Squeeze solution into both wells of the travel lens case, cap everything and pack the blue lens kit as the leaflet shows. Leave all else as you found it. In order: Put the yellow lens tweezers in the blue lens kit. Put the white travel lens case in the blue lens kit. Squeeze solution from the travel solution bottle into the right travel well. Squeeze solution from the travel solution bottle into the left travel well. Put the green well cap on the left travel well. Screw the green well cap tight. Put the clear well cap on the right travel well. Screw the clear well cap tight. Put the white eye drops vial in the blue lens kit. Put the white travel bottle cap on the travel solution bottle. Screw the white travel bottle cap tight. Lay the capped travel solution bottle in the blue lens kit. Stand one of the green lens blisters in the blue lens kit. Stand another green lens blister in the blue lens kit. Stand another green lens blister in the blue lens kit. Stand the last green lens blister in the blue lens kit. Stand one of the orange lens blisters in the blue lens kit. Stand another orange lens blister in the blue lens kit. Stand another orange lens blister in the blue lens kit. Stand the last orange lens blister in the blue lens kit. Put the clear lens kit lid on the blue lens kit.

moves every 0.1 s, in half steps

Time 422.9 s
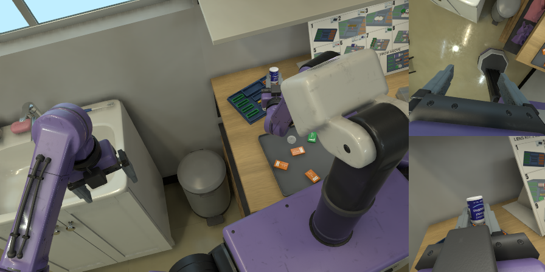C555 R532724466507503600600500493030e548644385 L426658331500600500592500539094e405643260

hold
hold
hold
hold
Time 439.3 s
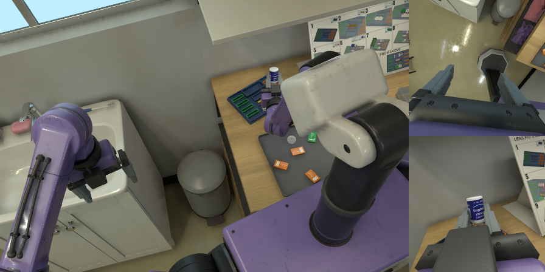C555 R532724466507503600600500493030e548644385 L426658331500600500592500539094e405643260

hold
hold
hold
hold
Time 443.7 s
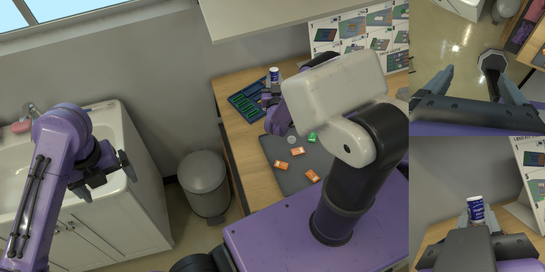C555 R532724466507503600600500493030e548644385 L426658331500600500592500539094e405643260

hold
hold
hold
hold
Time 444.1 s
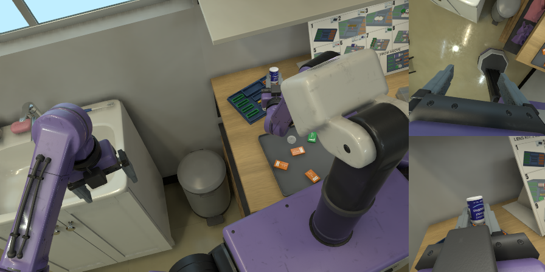C555 R532724466507503600600500493030e548644385 L426658331500600500592500539094e405643260

hold
hold
hold
hold
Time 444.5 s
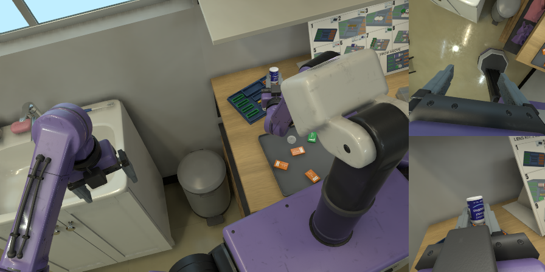C555 R532724466507503600600500493030e548644385 L426658331500600500592500539094e405643260

hold
hold
hold
hold
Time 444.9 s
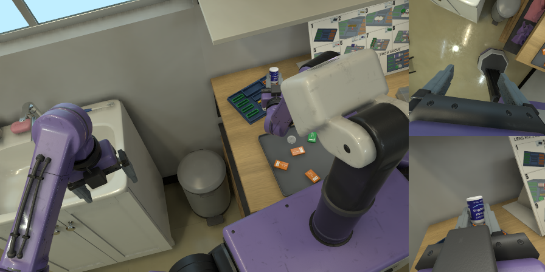C555 R532724466507503600600500493030e548644385 L426658331500600500592500539094e405643260

hold
hold
hold
hold
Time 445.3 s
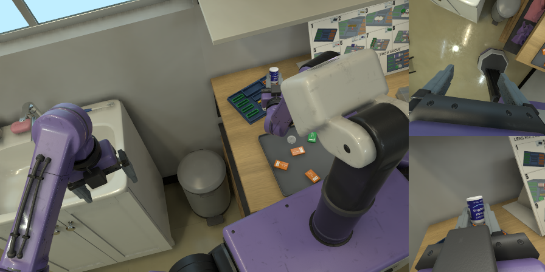C555 R532724466507503600600500493030e548644385 L426658331500600500592500539094e405643260

hold
hold
hold
hold
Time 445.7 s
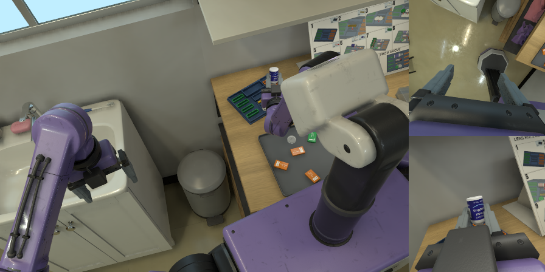C555 R532724466507503600600500493030e548644385 L426658331500600500592500539094e405643260

hold
hold
hold
hold
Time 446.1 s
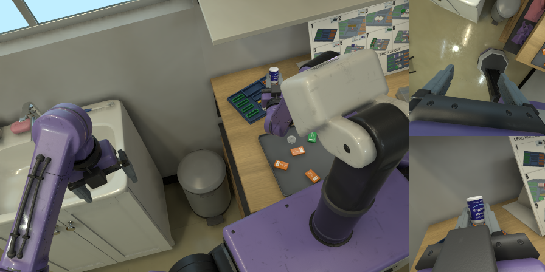C555 R532724466507503600600500493030e548644385 L426658331500600500592500539094e405643260

hold
hold
hold
hold
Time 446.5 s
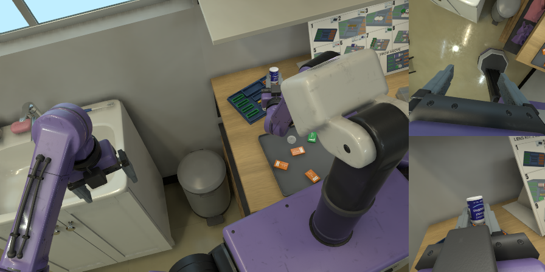C555 R532724466507503600600500493030e548644385 L426658331500600500592500539094e405643260

hold
hold
hold
hold
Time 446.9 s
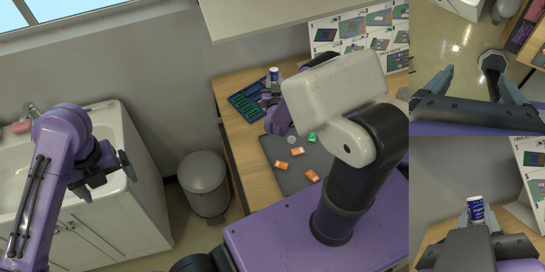C555 R532724466507503600600500493030e548644385 L426658331500600500592500539094e405643260

hold
hold
hold
hold
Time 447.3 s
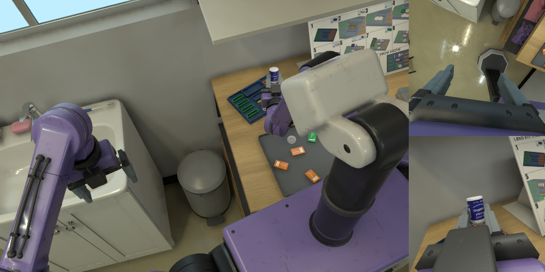C555 R532724466507503600600500493030e548644385 L426658331500600500592500539094e405643260

hold
hold
hold
hold
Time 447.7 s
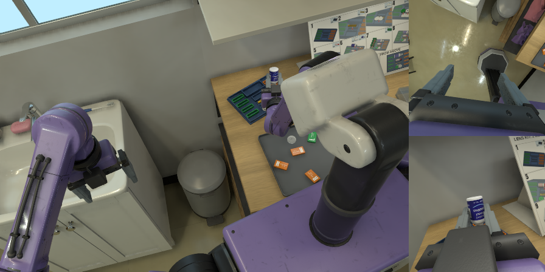C555 R532724466507503600600500493030e548644385 L426658331500600500592500539094e405643260

hold
hold
hold
hold
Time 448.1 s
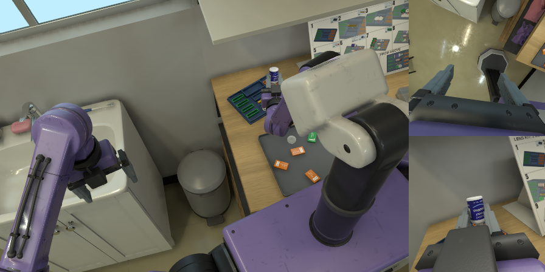C555 R532724466507503600600500493030e548644385 L426658331500600500592500539094e405643260

hold
hold
hold
hold
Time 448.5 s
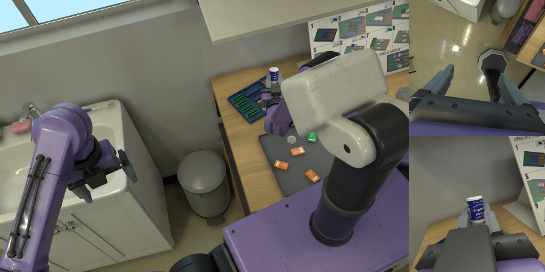C555 R532724466507503600600500493030e548644385 L426658331500600500592500539094e405643260

hold
hold
hold
hold
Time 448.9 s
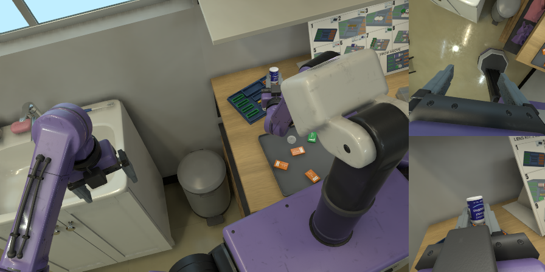C555 R532724466507503600600500493030e548644385 L426658331500600500592500539094e405643260

hold
hold
hold
hold
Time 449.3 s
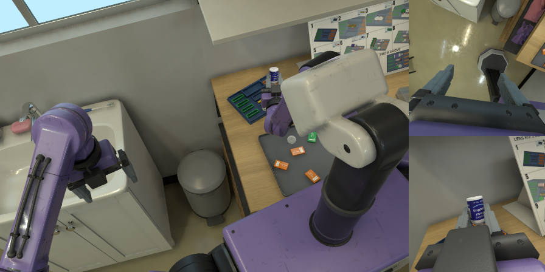C555 R532724466507503600600500493030e548644385 L426658331500600500592500539094e405643260

hold
hold
hold
hold
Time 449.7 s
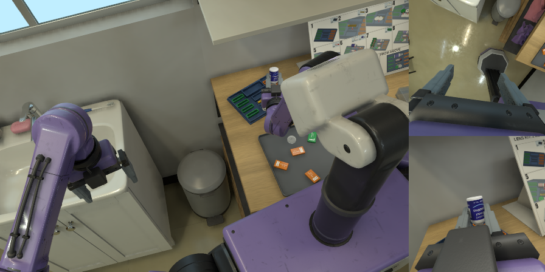C555 R532724466507503600600500493030e548644385 L426658331500600500592500539094e405643260

hold
hold
hold
hold
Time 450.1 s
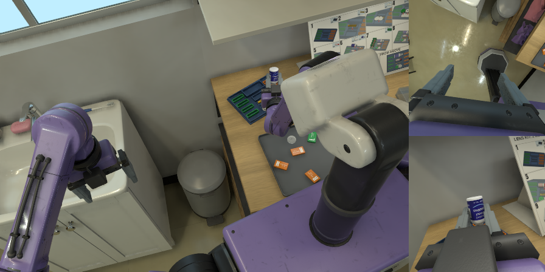C555 R532724466507503600600500493030e548644385 L426658331500600500592500539094e405643260

hold
hold
hold
hold
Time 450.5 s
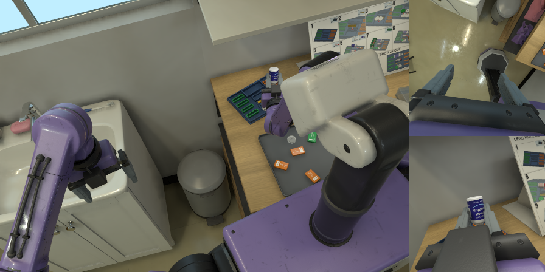C555 R532724466507503600600500493030e548644385 L426658331500600500592500539094e405643260

hold
hold
hold
hold
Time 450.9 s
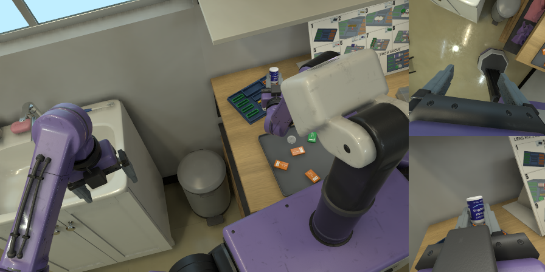C555 R532724466507503600600500493030e548644385 L426658331500600500592500539094e405643260

hold
hold
hold
hold
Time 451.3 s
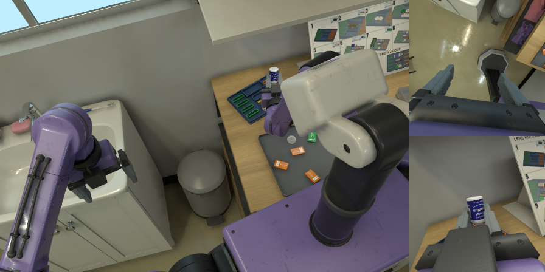C555 R532724466507503600600500493030e548644385 L426658331500600500592500539094e405643260

hold
hold
hold
hold
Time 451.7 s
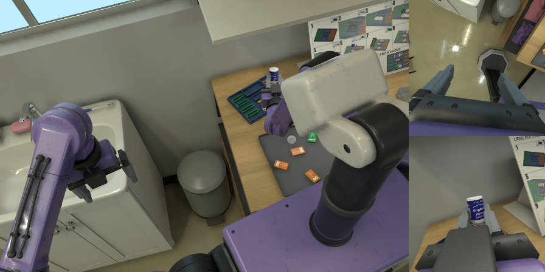C555 R532724466507503600600500493030e548644385 L426658331500600500592500539094e405643260

hold
hold
hold
hold
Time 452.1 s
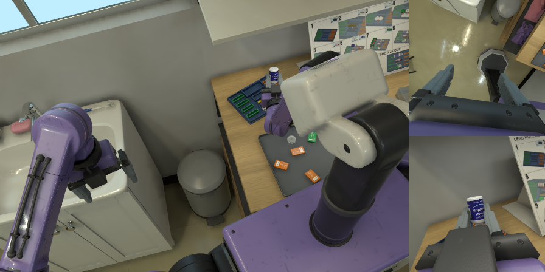C555 R532724466507503600600500493030e548644385 L426658331500600500592500539094e405643260

hold
hold
hold
hold
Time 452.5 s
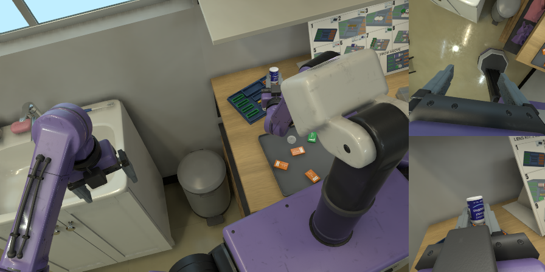C555 R532724466507503600600500493030e548644385 L426658331500600500592500539094e405643260

hold
hold
hold
hold
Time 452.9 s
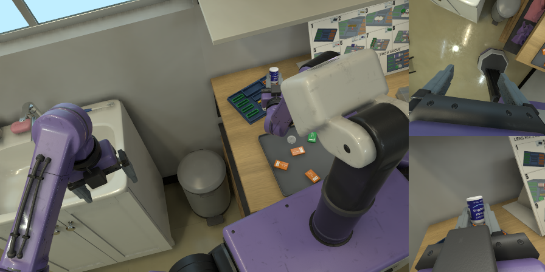C555 R532724466507503600600500493030e548644385 L426658331500600500592500539094e405643260

hold
hold
hold
hold
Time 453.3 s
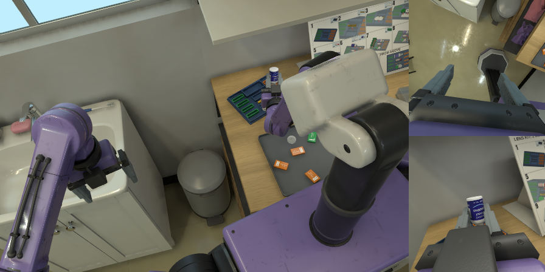C555 R532724466507503600600500493030e548644385 L426658331500600500592500539094e405643260

hold
hold
hold
hold
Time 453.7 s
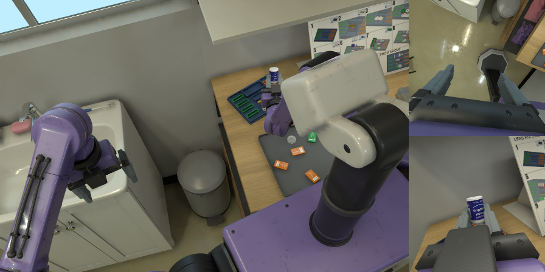C555 R532724466507503600600500493030e548644385 L426658331500600500592500539094e405643260

hold
hold
hold
hold
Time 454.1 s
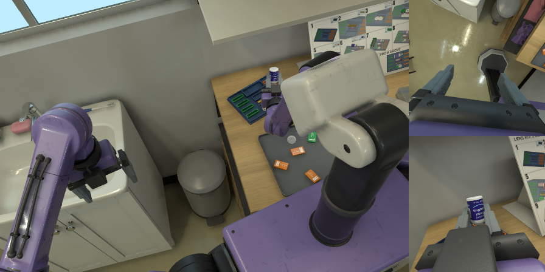C555 R532724466507503600600500493030e548644385 L426658331500600500592500539094e405643260

hold
hold
hold
hold
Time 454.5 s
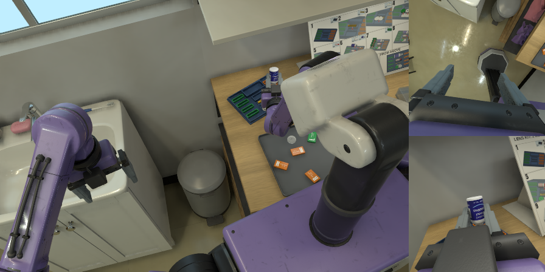C555 R532724466507503600600500493030e548644385 L426658331500600500592500539094e405643260

hold
hold
hold
hold
